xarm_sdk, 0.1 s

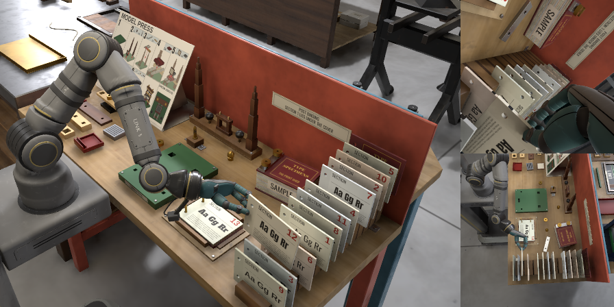R 321 -449 1051, 10 -98 -18, 99 12 -8, 0, tips 13 34 104, 17 44 105, 4 44 105. Base. Camera -235 -948 1765, 56 57 -60, 72 -69 3
arm.set_servo_cartesian([321.4, -448.6, 1051.1, -156.2, 78.8, 120.3])
arm.set_gripper_position(0)
arm.move_thumb(13.3, 33.6, 103.5)
arm.move_index(17.2, 44.3, 104.7)
arm.move_middle(3.5, 44.2, 105.0)
base.move(0.0, 0.0, 0.0)

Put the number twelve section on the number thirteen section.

arm.set_servo_cartesian([322.5, -426.5, 1077.8, -125.0, 71.0, 150.5])
arm.move_thumb(17.7, 64.2, 85.8)
arm.move_index(16.5, 24.0, 93.4)
arm.move_middle(4.3, 32.1, 98.0)
